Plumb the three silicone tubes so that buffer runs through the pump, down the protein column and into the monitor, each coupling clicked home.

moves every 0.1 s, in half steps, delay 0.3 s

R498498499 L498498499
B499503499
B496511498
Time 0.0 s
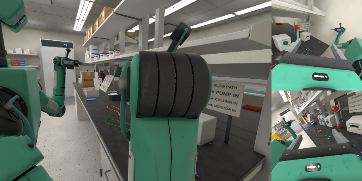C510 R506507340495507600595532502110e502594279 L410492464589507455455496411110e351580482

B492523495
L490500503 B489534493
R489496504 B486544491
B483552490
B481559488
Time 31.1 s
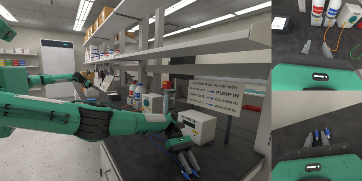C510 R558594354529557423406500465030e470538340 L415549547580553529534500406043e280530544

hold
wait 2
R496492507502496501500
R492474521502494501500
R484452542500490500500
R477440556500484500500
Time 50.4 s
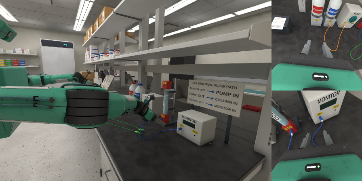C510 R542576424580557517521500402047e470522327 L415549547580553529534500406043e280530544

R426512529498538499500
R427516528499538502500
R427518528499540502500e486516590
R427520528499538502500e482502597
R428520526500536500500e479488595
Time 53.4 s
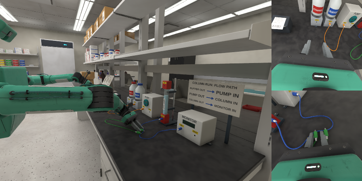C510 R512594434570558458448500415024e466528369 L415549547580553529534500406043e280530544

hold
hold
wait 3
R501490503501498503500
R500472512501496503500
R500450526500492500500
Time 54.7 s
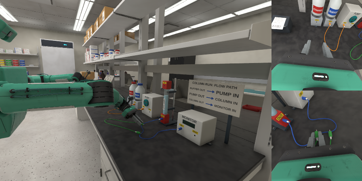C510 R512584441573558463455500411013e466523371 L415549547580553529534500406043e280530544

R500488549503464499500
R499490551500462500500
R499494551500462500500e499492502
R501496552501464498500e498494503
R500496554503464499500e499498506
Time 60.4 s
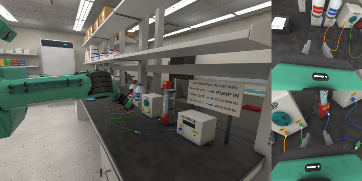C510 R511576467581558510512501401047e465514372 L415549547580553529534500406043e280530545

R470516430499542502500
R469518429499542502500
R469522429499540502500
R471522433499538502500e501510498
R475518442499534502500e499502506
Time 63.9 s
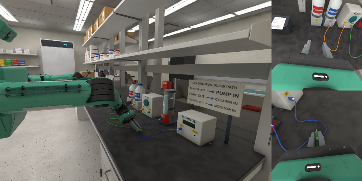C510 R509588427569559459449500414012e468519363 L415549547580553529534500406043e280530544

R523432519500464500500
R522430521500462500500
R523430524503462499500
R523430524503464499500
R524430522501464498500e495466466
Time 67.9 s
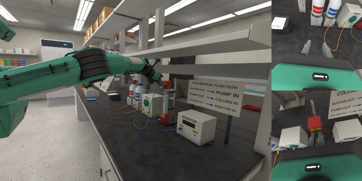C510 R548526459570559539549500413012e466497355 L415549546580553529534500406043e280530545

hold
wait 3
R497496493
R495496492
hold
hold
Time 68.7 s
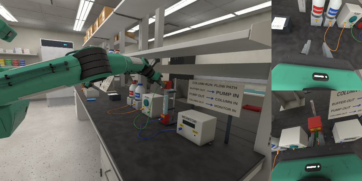C510 R548526459571559539549500413012e466496353 L415549547580553529534500406043e280530544

R495496492500500500518
hold
hold
hold
R498500496
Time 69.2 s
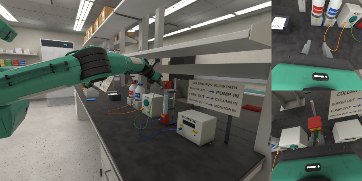C510 R548526459571558540549500413012e466496352 L415549547580553529534500406043e280530544

R486500492
R469498481
R447496467
R429498459
R416498453e495480436
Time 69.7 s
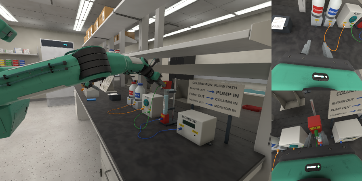C510 R547526458571559540549500413030e466495351 L415549547580553529534500406043e280530544

R411500450499500502506e492480436
R411502450e492486436
R411504450499498502527e492490441
R415508452e490492447
R424510455501500503509
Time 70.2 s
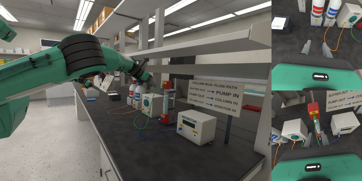C510 R529526448571558540549500413030e465490335 L415549546580553529534500406043e280530544

R441510466
R460506478
R481504488
hold
hold
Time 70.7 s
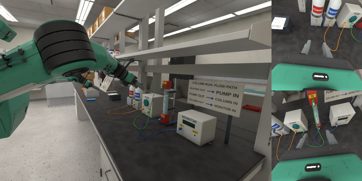C510 R508528437570559540549501413066e463489321 L415549546580553529534500406043e280530544

hold
R498498496
hold
hold
hold
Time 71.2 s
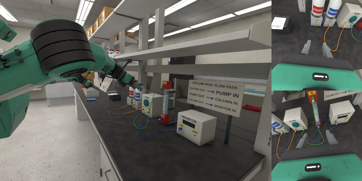C510 R506529436570559540549501413066e463489320 L415549547580553529534500406043e280530544

hold
hold
hold
hold
hold
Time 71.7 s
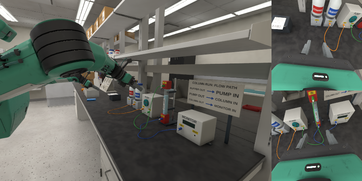C510 R506529436570559540549501413066e462489320 L415549546580553529534500406043e280530544

done
